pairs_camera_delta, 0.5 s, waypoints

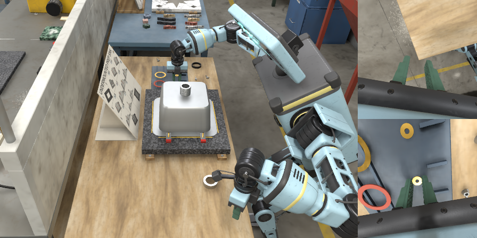R -12 -207 1920, -3 77 64, 100 0 5, 19. L 184 284 1062, -4 77 64, 50 -54 68, 31. Base. Camera 1076, 3 -77 -63

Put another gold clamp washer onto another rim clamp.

R: position x=+9 y=-15 z=-54 rotation rx=+0.3 ry=-6.9 rz=-5.7 grip=-19 | L: position x=+0 y=+0 z=+0 | base forward=+0 left=+0 turn_left=+0.0
